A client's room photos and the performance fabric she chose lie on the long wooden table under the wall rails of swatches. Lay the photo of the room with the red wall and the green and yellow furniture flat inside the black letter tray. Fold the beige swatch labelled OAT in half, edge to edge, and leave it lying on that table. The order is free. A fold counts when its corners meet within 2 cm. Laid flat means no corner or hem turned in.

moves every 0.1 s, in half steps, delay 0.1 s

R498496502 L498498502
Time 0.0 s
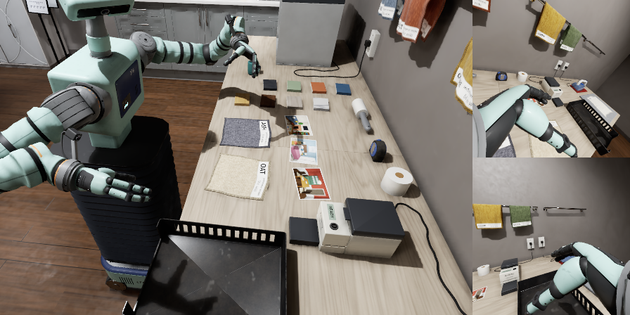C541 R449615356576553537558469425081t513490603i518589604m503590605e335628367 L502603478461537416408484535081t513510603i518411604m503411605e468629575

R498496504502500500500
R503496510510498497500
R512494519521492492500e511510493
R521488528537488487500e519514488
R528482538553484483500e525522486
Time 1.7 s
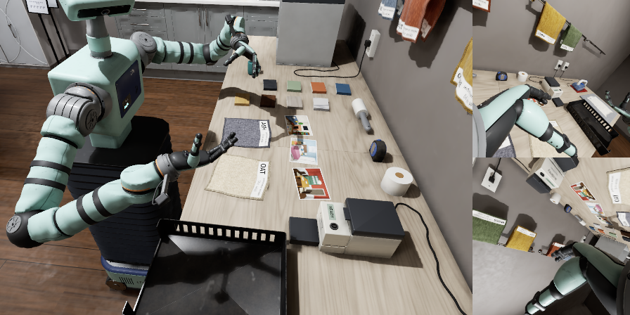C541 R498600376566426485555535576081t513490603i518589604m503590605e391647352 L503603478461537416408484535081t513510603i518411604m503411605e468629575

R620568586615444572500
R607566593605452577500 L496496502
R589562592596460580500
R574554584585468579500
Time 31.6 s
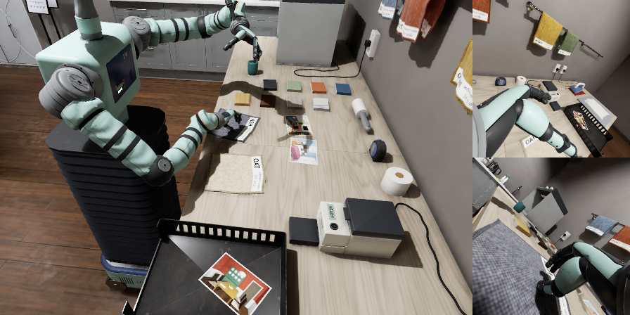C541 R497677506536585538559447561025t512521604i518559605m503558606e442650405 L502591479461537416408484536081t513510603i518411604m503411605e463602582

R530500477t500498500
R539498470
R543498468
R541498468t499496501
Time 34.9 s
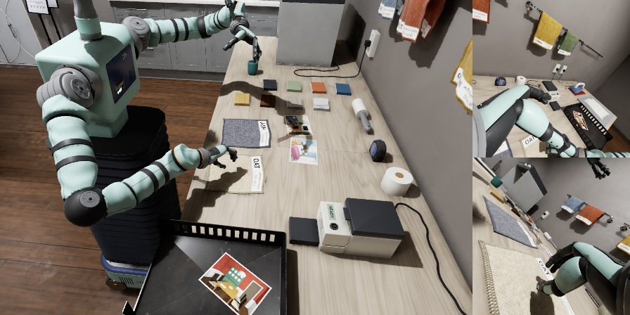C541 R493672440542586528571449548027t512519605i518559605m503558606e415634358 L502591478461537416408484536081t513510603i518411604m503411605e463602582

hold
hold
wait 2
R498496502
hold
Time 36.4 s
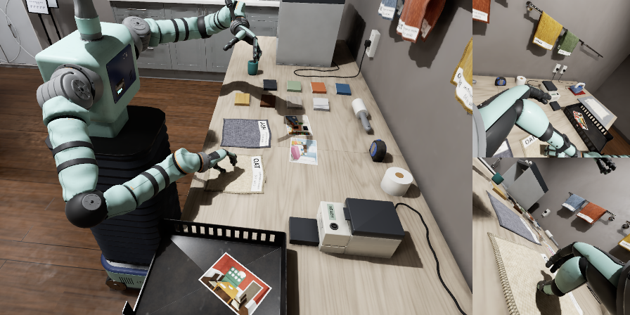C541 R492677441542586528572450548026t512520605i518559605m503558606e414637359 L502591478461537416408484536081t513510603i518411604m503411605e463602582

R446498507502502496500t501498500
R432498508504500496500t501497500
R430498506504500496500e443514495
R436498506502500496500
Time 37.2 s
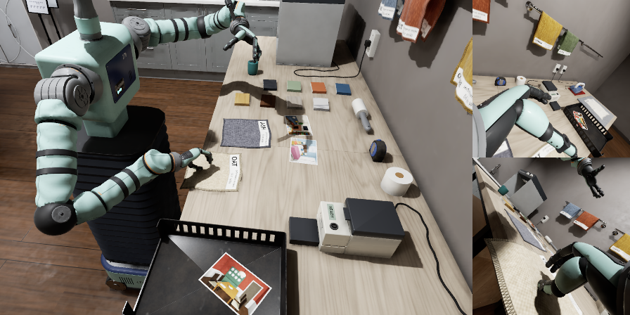C541 R471677443547583531569444545025t513521604i518559605m503558606e392644359 L502591478461537416408484536081t513510603i518411604m503411605e463602582

Rt501497501
hold
R498496500t500496501
R496486500
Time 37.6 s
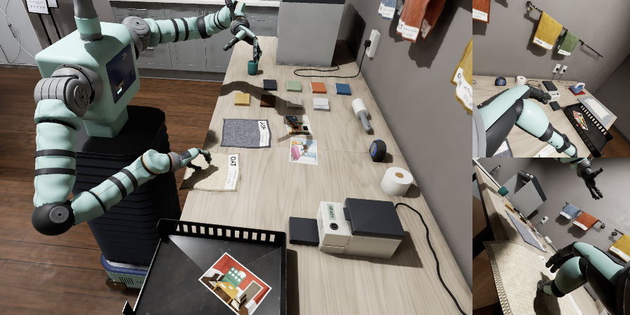C541 R471676443547583530569444545026t513520604i518559605m503558606e392644359 L502591478461537416408484536081t513510603i518411604m503411605e463602582

R496476500502500498500t500496500m500501500
R490474501509498489500t500500499
R478476500516498478500t500501500i500501500m500501500
R458486502520498472500
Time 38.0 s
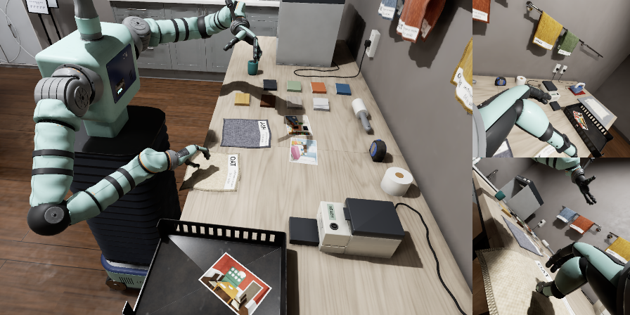C541 R469671443553576536564436542029t513518604i518559605m503559606e385646360 L503591478461537416408484536081t513510603i518411604m503411605e463602582

R442496503520498472500i500502500m500501500
R432502504520498472500i500501500
R430508504520498472500i500501500m500501500
R434520502520498472500
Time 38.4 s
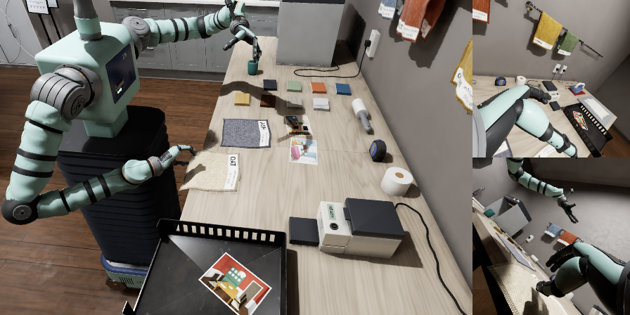C541 R455671444567558547548418532030t513518605i518561605m503560606e352656382 L502591478461537416408484536081t513510603i518411604m503411605e463602582

R444530501520498472500t500499500i500501500m500501500
R464546499520500472500
R484558497518500474500t500498500i500501500m500502500
R496562496511498485500i500501500
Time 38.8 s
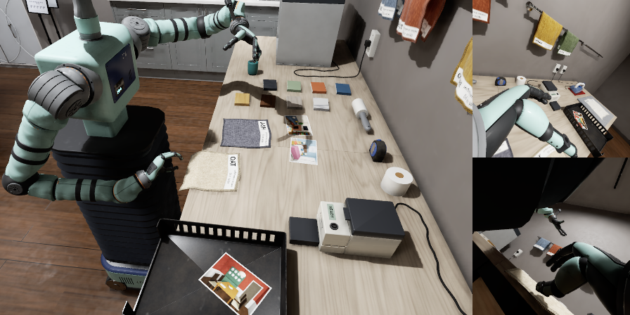C541 R447680445576535554529407520032t513517605i518562605m503562606e342660405 L502591479461537416408484536081t513510603i518411604m503411605e463602582

R506556497i500501500
R524532496504498496500
R538506495509496487500t500499500i500501500m500501500
R534492495511498483500
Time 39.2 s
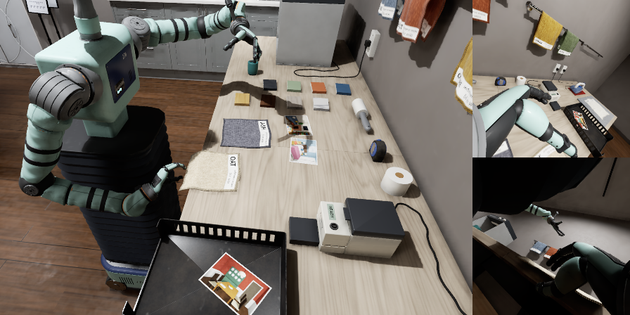C541 R452688444577527558522404516034t513516605i518563606m503563606e351666406 L502591478461537416408484536081t513510603i518411604m503411605e463602582

R522486496513500485500
R516484497513500485500
R514484495513500483500t500499500i500501500
R510480495514500481500
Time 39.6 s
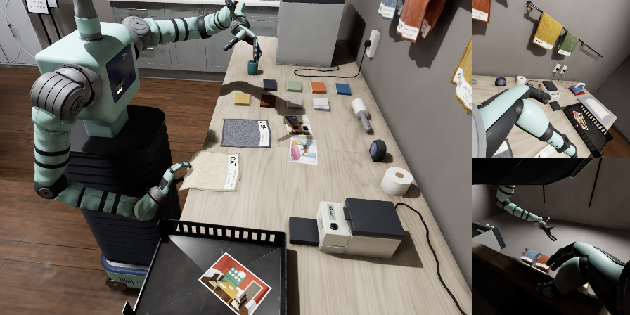C541 R457685443579511560509401507035t513515605i518563606m503564606e359669408 L502591478461537416408484535081t513510603i518411604m503411605e463602582

R508480495514500481500e532508493
R504488498509500487500
R500494500
hold
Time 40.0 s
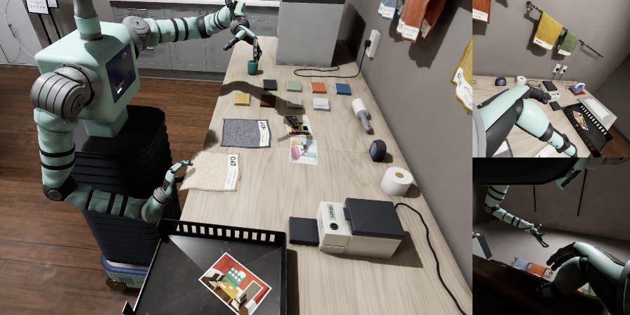C541 R458682442580499560500400500036t513515605i518564606m503564606e363670407 L502591478461537416408484536081t513510603i518411604m503411605e463602582

Rt500504500i500497500m500496500
Rt500506500i500494500m500494500
Rt500506500m500494500
Rt500506500i500494500m500494500
Rt500505500i500494500m500494500
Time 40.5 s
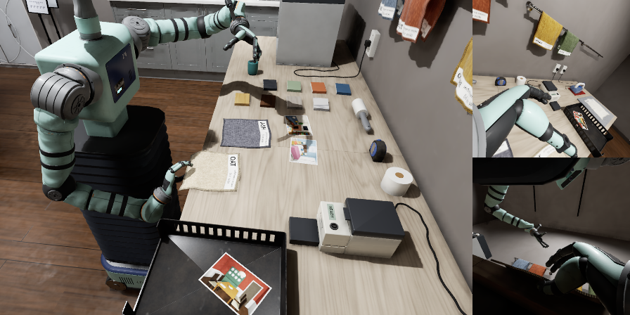C541 R458682442580500560500400500025t513520605i518558606m503558606e363670407 L502591478461537416408484536081t513510603i518411604m503411605e463602582

Rt500505500i500494500m500494500
Rt500506500i500494500m500494500
Rt500506500i500494500m500494500
Rt500506500i500494500m500494500
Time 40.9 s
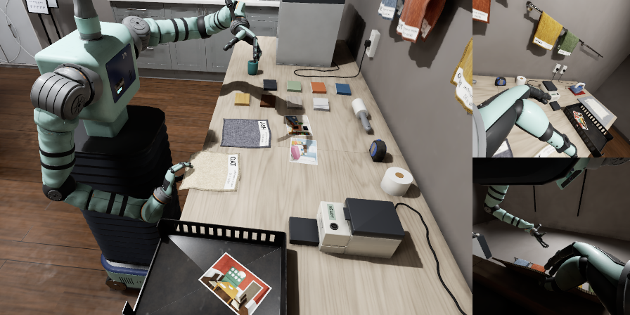C541 R458682442580500560500400500011t513527605i518551606m503550606e363670407 L502591478461537416408484536081t513510603i518411604m503411605e463602582

Rt500506499i500494499m500494499
Rt500506499i500493499m500493499
Rt500506500m500494500
Ri500495500m501494500
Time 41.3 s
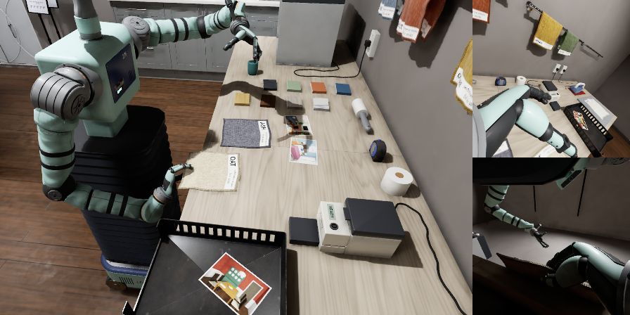C541 R458682442580500560500400500001t513531605i518546605m503545606e363670407 L502591478461537416408484536081t513510603i518411604m503411605e463602582

Rt500502499i500494499m501494499
Rm501497498
Rt500511497i499496498m500494497
Rt501518496i499495498m500493497
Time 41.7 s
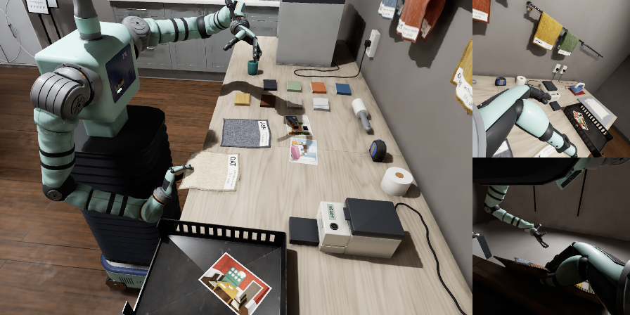C541 R458682442580500560500400500001t513529606i518542605m503543607e363670407 L502591478461537416408484536081t513510603i518411604m503411605e463602582

Rt502522493i499492497m501492496
Rt502522492m501491495
Rt502522493i498490496m501490495
hold
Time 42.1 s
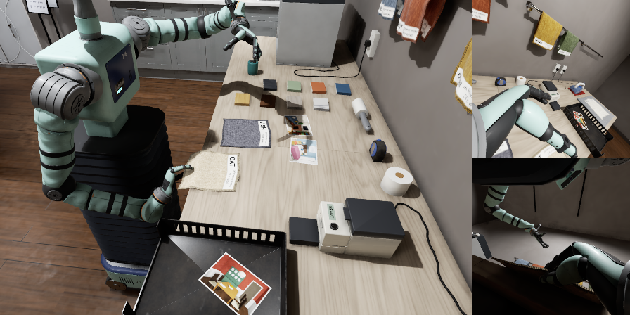C541 R458682442580499560500400500000t513531606i519542605m502542607e363670407 L502591478461537416408484536081t513510603i518411604m503411605e463602582

Rt501522493
hold
hold
R496490500501498516500
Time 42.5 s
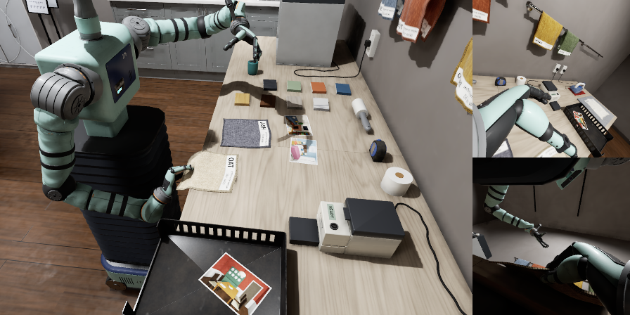C541 R458682442580500560500400500000t512532606i517543606m501541607e363670407 L502591478461537416408484536081t513510603i518411604m503411605e463602582

R496482500505498532500
R496478498505500536500t502522493i500488495
R500478498505500534500
R502478498505500534500
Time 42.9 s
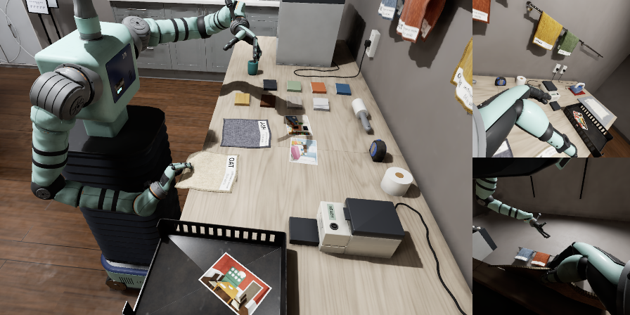C541 R458678442577518561525403496000t513533606i519544606m501541607e354666405 L502591478461537416408484536081t513510603i518411604m503411605e463602582

R504478498505500534500
R504478500505500534500
R506478499503500536500
R506476497503500536500
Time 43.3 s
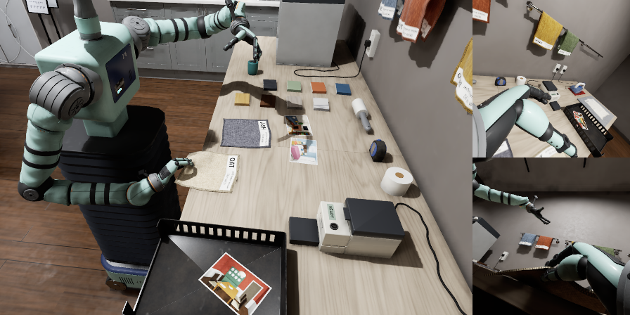C541 R459675442571533562547412493000t513533606i520544606m501541607e350664401 L502591478461537416408484536081t513510603i518411604m503411605e463602582

R506474497505500534500
R510474497505500534500
R512474499503500534500
R514474499503502534500
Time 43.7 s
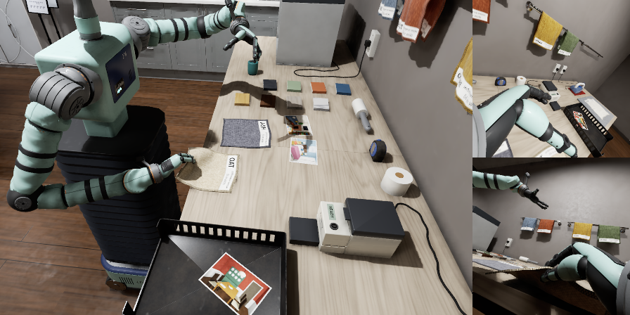C541 R461671442559549564569429491000t513533606i520544606m501541607e352660388 L502591478461537416408484536081t513510603i518411604m503411605e463602582

R516472497503502534500
R516474497503500534500
R516476497505500536500
R518476496505500536500
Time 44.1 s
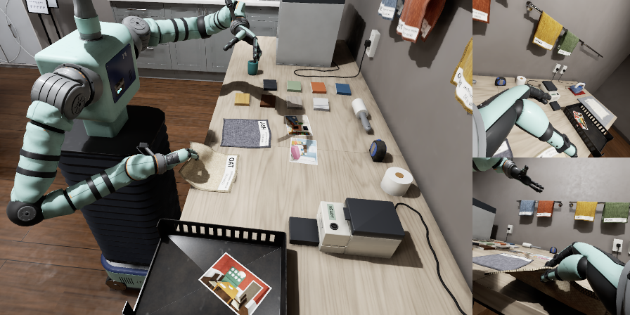C541 R465665441542562566588453488000t513533606i520543606m501541607e369653369 L502591478461537416408484536081t513510603i518411604m503411605e463602582

R520478498503500534500e582466448
R520480498503500534500
R522482498503500536500
R522482498503500536500
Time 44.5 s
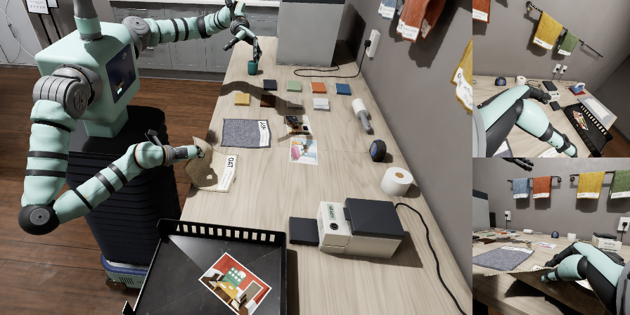C541 R469662441527568568596475487000t513533606i520543606m501541607e382647361 L502591478461537416408484535081t513510603i518411604m503411605e463602582

R524482496503500534500
R526486496503498534500
R528488497505498536500
R530492497505500536500
